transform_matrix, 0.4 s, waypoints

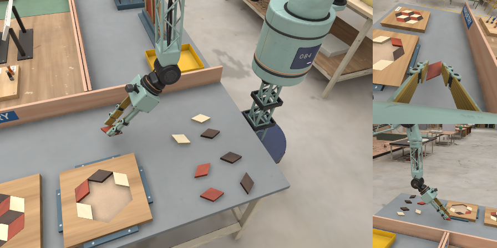R 152 -914 93, 1 -72 -70, -100 -2 1, 46. Base. Camera 892 -891 928, -60 25 -76, 34 94 5
matrix: 0.018 -1.000 0.006 0.152 -0.698 -0.017 -0.716 -0.914 0.716 0.009 -0.698 0.093; gripper: 0.046
base: 0.000 0.000 0.000

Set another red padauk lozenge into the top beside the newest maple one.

matrix: 0.317 -0.888 0.332 0.232 -0.626 -0.459 -0.631 -0.916 0.713 -0.008 -0.701 0.111; gripper: 0.036
